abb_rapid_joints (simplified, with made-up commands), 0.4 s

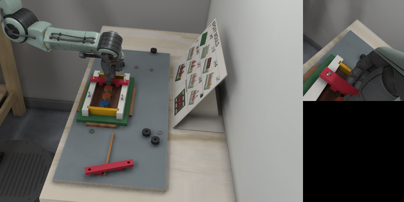R joints 19 22 76 37 -107 -99, 564 -48 89, -1 0 -100, 3 100 0, 18, tips 20 38 148, 31 75 149, 8 75 150, -13 52 67. Torso joints 816. Base. Camera 681 -1146 892, 4 77 -64, 100 0 7
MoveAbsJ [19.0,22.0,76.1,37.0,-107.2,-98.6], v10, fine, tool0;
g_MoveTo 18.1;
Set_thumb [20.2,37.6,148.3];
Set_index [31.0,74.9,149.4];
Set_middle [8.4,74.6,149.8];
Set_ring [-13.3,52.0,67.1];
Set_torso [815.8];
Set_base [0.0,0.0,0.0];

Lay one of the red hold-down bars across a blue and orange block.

MoveAbsJ [19.2,21.0,77.2,37.0,-106.2,-99.6], v20, fine, tool0;
g_MoveTo 3.5;
Set_thumb [20.6,46.6,146.0];
Set_index [29.7,70.3,148.8];
Set_middle [7.6,70.6,147.9];
Set_ring [-13.3,52.1,67.1];
Set_base [0.1,0.0,0.0];
